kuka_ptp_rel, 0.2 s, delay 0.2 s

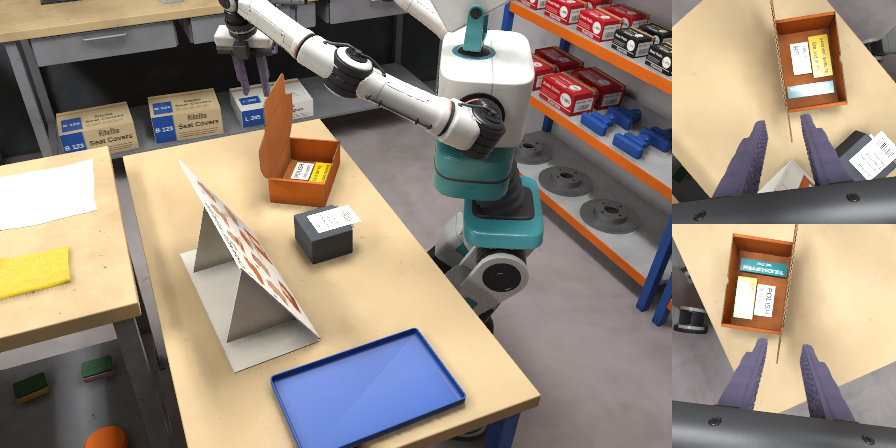R joints 122 15 -112 37 -47 102 -66, 580 -155 1145, -1 26 -97, 100 -1 -2, 39. L joints 115 10 -91 32 -65 107 -60, 582 109 1144, -2 -26 -97, -100 1 2, 40. Torso joints 317. Base. Camera 132 1460 1790, 15 -79 -60, -98 -18 -1

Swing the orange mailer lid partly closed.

R: PTP_REL {A1 -0.24, A2 0.62, A3 0.09, A4 1.39, A5 -0.19, A6 -0.86, A7 0.43}
L: PTP_REL {A1 -0.58, A2 0.67, A3 0.62, A4 1.37, A5 -0.58, A6 -0.48, A7 0.57}
SET_torso({t1 -18.5})
